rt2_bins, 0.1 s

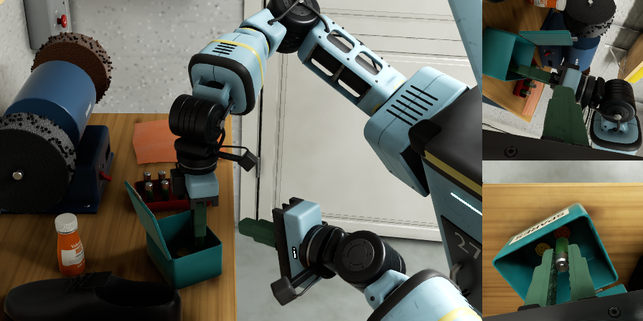R 477 -339 90, 1 0 -100, 23 97 1, 13. L 475 -163 200, 33 -92 -21, 7 -20 98, 0. Camera 854 516 758, -41 -76 -50, -89 46 2

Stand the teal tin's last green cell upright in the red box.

0 124 120 137 128 128 128 255 128 128 128 128 128 128 254
